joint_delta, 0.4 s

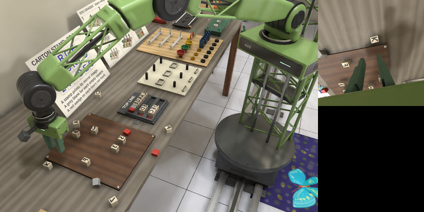R joints 3 68 50 0 62 -34, 1142 -49 882, -1 1 -100, 51 -86 -1, 30. Torso joints 708. Base. Camera 1262 670 1611, -46 -61 -64, -80 60 0

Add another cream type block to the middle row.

R496576330497589500500 B500500500
